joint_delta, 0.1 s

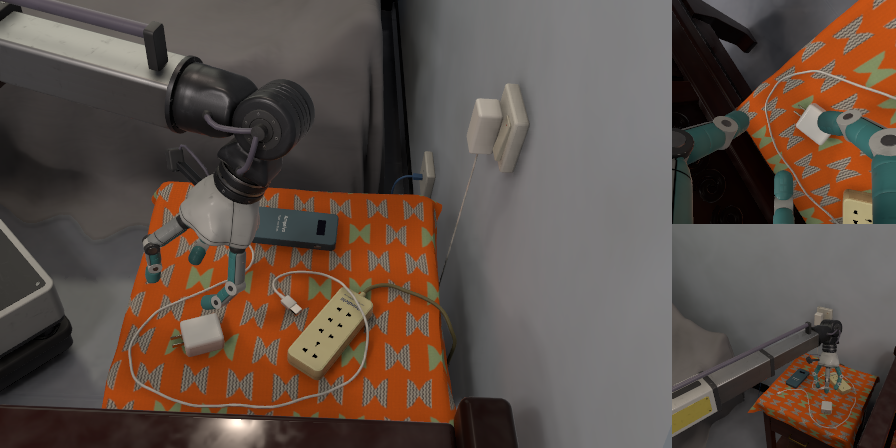R joints -27 187 204 -18 -110 -42, 745 275 700, -18 -42 -89, 37 81 -45, 66, tips 0 -41 147, 35 20 147, -35 20 147. Torso joints 439. Camera 1221 9 1382, -45 50 -74, 69 72 6

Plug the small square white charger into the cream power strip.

R500500500500500500501i500500500m500501500 T472
